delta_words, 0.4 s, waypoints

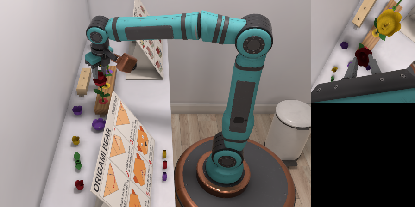R -234 855 1125, -13 98 12, 68 0 73, 31. Base. Camera 1048, 0 67 74, 100 0 0

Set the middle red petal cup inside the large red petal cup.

R down 18 away 1 tipaway 0 close 2 B500500500
